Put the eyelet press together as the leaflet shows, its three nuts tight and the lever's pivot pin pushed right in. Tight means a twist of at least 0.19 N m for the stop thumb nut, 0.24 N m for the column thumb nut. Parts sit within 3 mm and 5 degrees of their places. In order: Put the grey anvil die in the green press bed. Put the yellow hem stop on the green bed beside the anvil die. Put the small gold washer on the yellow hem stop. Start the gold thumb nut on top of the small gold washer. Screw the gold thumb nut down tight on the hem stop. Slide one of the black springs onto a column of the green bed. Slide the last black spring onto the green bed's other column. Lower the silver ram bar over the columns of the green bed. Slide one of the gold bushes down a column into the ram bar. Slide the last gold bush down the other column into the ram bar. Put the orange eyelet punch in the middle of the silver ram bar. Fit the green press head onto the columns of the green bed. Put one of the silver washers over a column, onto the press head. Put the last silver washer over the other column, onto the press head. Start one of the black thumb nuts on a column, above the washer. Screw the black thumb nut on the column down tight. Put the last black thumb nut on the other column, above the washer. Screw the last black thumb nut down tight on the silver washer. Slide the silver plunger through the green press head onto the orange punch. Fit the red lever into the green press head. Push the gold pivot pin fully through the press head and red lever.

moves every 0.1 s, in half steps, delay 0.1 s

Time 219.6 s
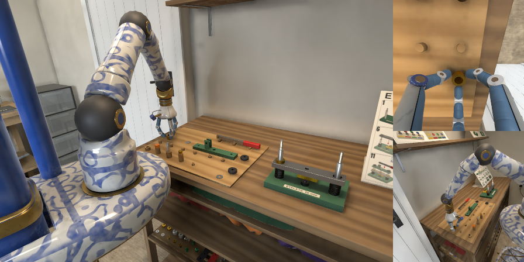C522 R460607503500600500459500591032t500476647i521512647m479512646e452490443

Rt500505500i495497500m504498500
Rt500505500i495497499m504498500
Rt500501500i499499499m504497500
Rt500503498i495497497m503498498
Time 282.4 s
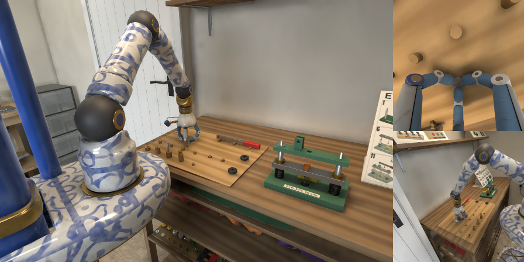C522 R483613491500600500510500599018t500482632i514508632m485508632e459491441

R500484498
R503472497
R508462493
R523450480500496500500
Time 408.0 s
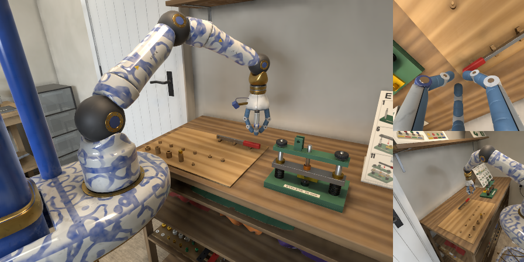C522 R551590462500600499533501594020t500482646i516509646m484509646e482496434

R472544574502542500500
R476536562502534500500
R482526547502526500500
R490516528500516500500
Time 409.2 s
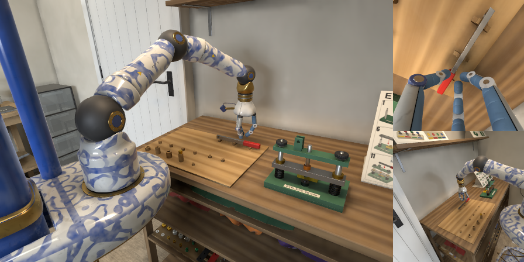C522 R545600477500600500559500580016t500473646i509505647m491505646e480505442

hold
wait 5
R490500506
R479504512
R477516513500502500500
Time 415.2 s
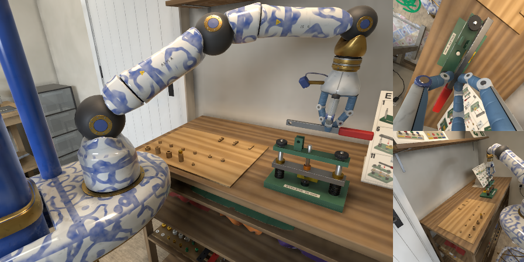C522 R589561392494600505560500580003t500482646i506502646m495503647e511500395

R509510479
hold
hold
R500496500
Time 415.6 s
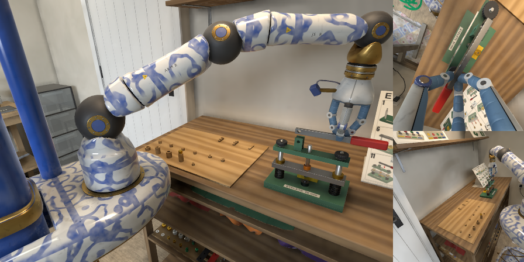C522 R591564386494600505560500580003t500482646i506502646m495503647e514504391

hold
hold
hold
R500502502502502500500
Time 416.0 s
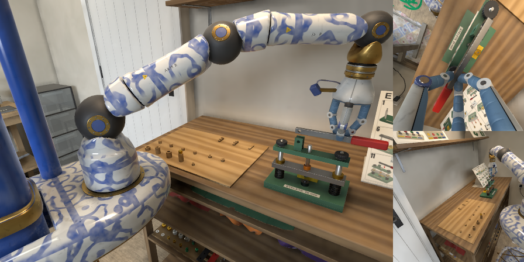C522 R592564386494600505560500580003t500482646i506502646m495503647e514504391

R502506502
R502508502500502500500
R500506502
R498504500500502500500
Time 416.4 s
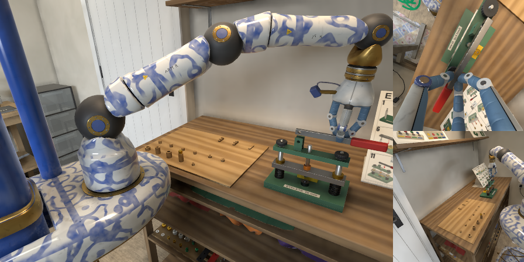C522 R592566387494600506561499579003t500482646i506502646m495503647e514504391

R500504500
R500506500
R500506500
R498506500
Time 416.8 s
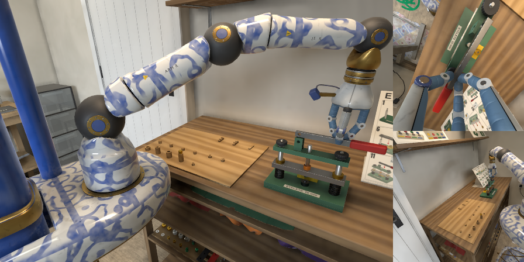C522 R592567387494600506562499579003t500482646i506502646m495503647e515505392

R498508500
R500508500
R500508500
R498506500
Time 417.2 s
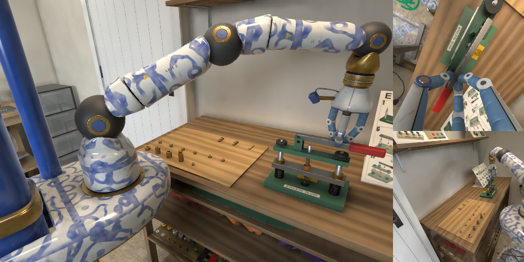C522 R592569387494600506562499579003t500482646i506502646m495503647e515505392

R498504500
R500504500
R500504500
hold
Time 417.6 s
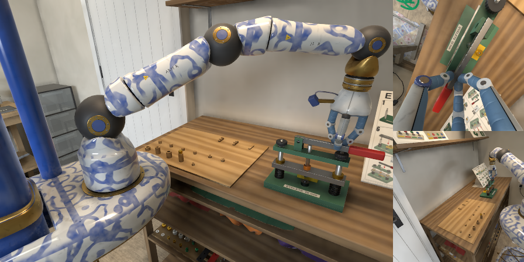C522 R592571387494600506562499579003t500482646i506502646m495503647e515505392

R498498500
hold
hold
R500496500
R500494498
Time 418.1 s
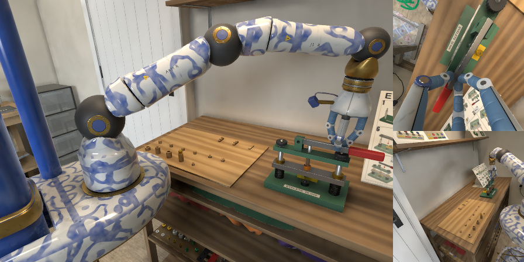C522 R592571387494600506562499579003t500482646i506502646m495503647e515505392

R500496498
R500500498
hold
hold
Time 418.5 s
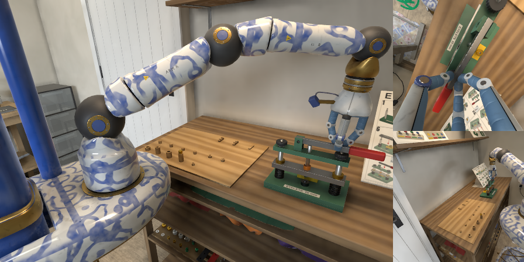C522 R592571386494600506562499579003t500482646i506502646m495503647e515505392

hold
R500500500
R500502500
R500504500
R500498500
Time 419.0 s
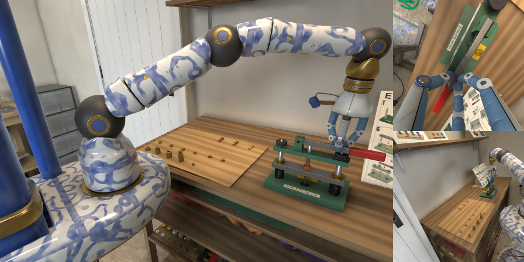C522 R592572386494600506562499579003t500483646i506503646m496503647e515506392

hold
hold
hold
hold
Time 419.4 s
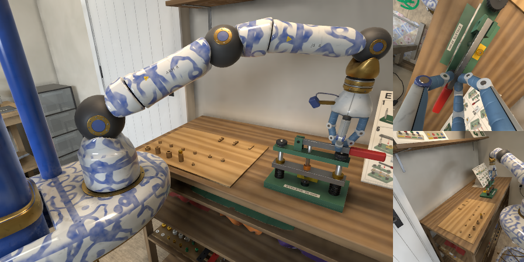C522 R592572386494600506562499579004t500482646i506503646m495503647e515506392

hold
Rt500511495i486492491m516491490
Rt500501499i498499499m502499499
Rt500499500i501500500m499500500
R498500500t500499500i501500500m499500500
Rt500499499i501500499m499501499
Rt500498499i502501499m498501499
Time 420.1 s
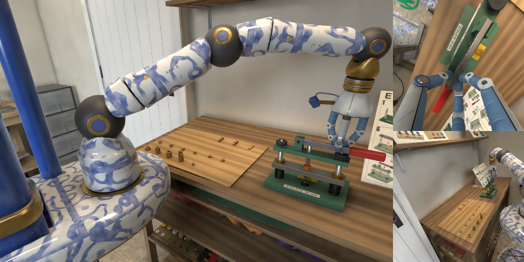C522 R592572386494600506562499579009t500480646i508504646m493504647e515505392

Rt500492500i510506500m490506499
Rt500486501i518511500m481510499
Rt500489501i516509501m483509500
Rt500496500i509506500m490506500
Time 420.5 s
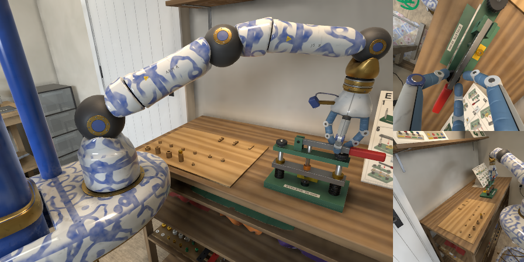C522 R592572386494600506562499579039t500467647i522512646m479512646e515505392

Rt500501500i503502501
Rt500503500
Rt500504500
hold
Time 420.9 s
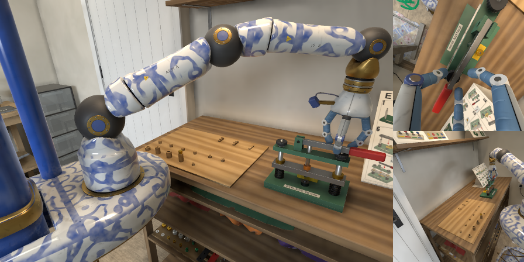C522 R592572386494600506562499579043t500470647i525515647m475515646e515505392

hold
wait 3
R500492500
R500478500
R493468505
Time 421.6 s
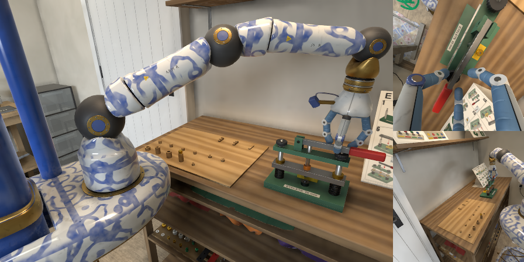C522 R592570386494600506562499579042t500471646i525515647m475515646e515505392

R483466515
R475472521
R473486521
R479496514
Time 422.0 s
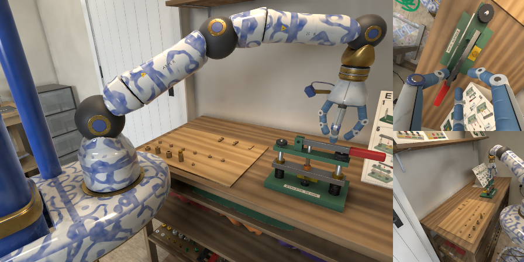C522 R588564389495600506562499579042t500471646i525515647m475515646e510498395

hold
R498500502
hold
hold
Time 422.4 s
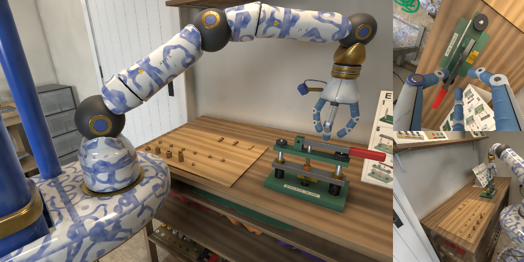C522 R586564391494600506562499579042t500471646i525515647m475515646e509497396

R484496509t500505500i495497499m503498500
R463492519
R440486532498502500500t500505500i495497500m503498500
R424486541498504500500t500503500m504498500
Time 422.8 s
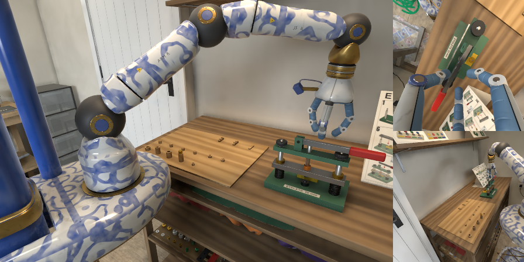C522 R580563394495600506562499578034t500476646i521512646m477513646e502489401

R412484546498504500500t500502499i497498499m503498499e418436538
R405486549498504500500t500511496i486492493m514492494
R403502551496504501500t500501500i498499499m501499500
R405522549496504501500t500506498i492495497m508495497
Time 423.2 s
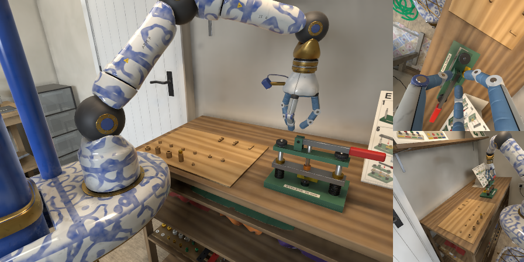C522 R561561404497600505565498576016t500483644i513507643m486509644e483475407

R407534550498504502500t500495502i507504503m495503503
R407536550i506504503
R408536548498504500500t500495502i507504503e441476508
R408538548498504500500
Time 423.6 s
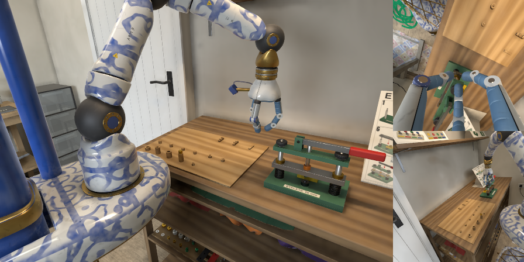C522 R541568414497600503566499575024t500479646i517510646m483510646e468468408

R407538550498504500500
R410536548498504502500
R410536548498504502500
R410538548498504500500
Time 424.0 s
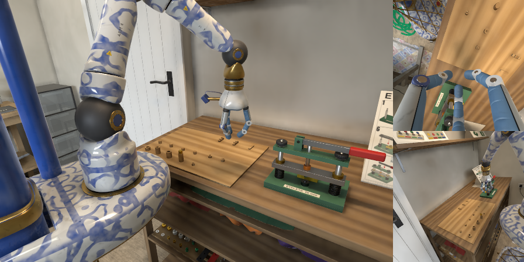C522 R520577425498600502569500572027t500478646i519511646m481511646e458465408

R408538548
R408538548500504500500
R408538546500504500500e464502517
R410536546500504500500
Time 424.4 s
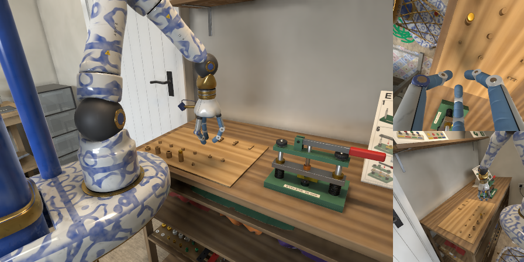C522 R500586435499600501571500570027t500478646i519511646m481511646e449464410

R415534545500504500500
R424532539
R442524530500502502500
R461514520
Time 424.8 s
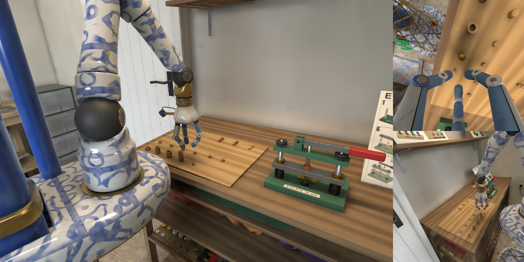C522 R483593444500600500573500569027t500478646i519511646m481511646e443466415

R479506510500500500500
hold
hold
R502500500
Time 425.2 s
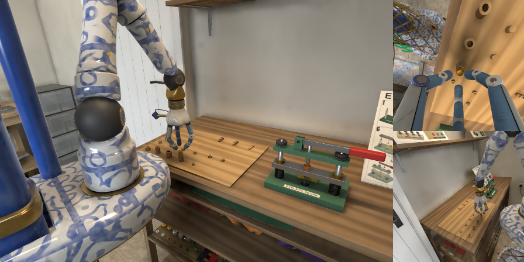C522 R479594446500600500573500569027t500478646i519511646m481511646e442466415

R500502500
R499512504
R499522506502502500500
R497526505
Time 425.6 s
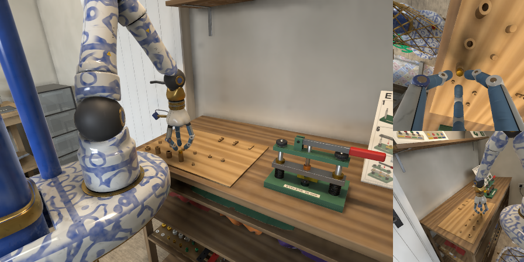C522 R479596447500600500573500568027t500478646i519511646m481511646e442467417

R500522502
R500512500
R500504500
hold
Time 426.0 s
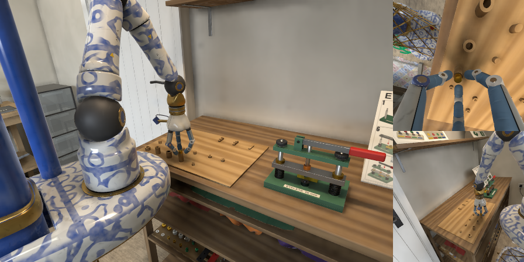C522 R478600447500600500573500568027t500478646i519511646m481511646e444469420

hold
Rt500503500i498499500m502499500
Rt500505500i496498500m504498500
Rt500505500
Rt500505500i496498500m504497500
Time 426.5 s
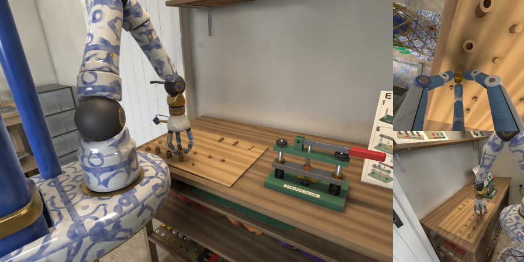C522 R478600447500600501573500568022t500482647i517510647m484510646e444469420

Rt500505500i496497500m504497500
Rt500505500i496497500m504497500
Rt500499500i496497500m504498500
Rt500503498i496498498m504498498
